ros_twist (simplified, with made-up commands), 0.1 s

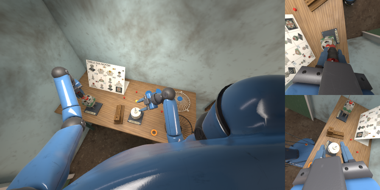R 392 -119 1126, 29 63 -72, 95 -9 30, 50. L 648 266 1101, 0 0 -100, -50 87 0, 31. Base. Camera 95 -24 1752, 50 -19 -84, -35 -94 0

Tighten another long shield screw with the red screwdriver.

right_twist: {linear: {x: 0.000, y: 0.000, z: 0.000}, angular: {x: 0.00, y: 0.00, z: 0.00}}
right_gripper: {position: 0.050}
left_twist: {linear: {x: -0.003, y: 0.003, z: 0.003}, angular: {x: 0.01, y: 0.00, z: 1.98}}
left_gripper: {position: 0.000}
cmd_vel: {linear: {x: 0.000, y: 0.000}, angular: {z: 0.00}}
